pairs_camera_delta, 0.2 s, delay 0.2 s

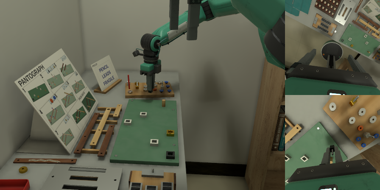R 38 -37 1327, 0 91 41, 52 -35 78, 15. L 91 -150 654, 1 92 40, -21 -39 90, 110. Base. Camera 1361, 0 -92 -40

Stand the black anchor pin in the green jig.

R: position x=+12 y=+42 z=-98 rotation rx=-0.3 ry=-5.6 rz=-3.0 grip=-15 | L: position x=+0 y=+0 z=+0 rotation rx=-0.1 ry=+0.0 rz=+0.1 | base forward=+0 left=+0 turn_left=+0.0
